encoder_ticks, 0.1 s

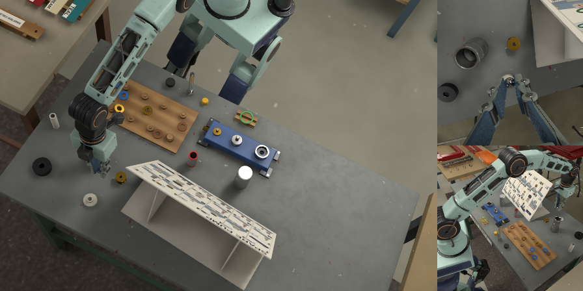R joints -7 52 1 60 4 63 -8, 689 107 143, 8 9 -99, -24 97 7, 17. Torso joints 354. Base. Camera 978 559 1495, -38 -18 -91, -64 75 12
1971,2642,2061,2731,2094,2762,1959,17,354,0,0,2048

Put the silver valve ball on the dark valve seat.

1966,2539,2064,2871,2096,2743,1966,10,354,0,0,2048
